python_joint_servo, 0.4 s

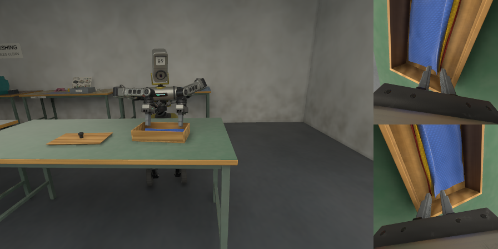R joints 103 18 -96 77 -98 85 -15, 570 -78 869, 34 -9 -94, 90 -25 35, 22. L joints 111 22 -116 65 -73 64 -66, 629 136 868, 34 -10 -93, -90 25 -36, 22. Torso joints 243. Base. Camera 1868 73 1230, -96 8 -28, 9 100 -3
right.servo_j([1.790, 0.312, -1.677, 1.349, -1.708, 1.482, -0.259])
right.gripper.move(0.022)
left.servo_j([1.937, 0.379, -2.020, 1.136, -1.282, 1.113, -1.144])
left.gripper.move(0.022)
torso.move(0.243)
base.move(0.000, 0.000, 0.000)

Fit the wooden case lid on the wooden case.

right.servo_j([1.884, 0.379, -1.597, 1.372, -1.598, 1.601, -0.234])
left.servo_j([2.074, 0.440, -1.978, 1.210, -1.219, 1.305, -1.133])
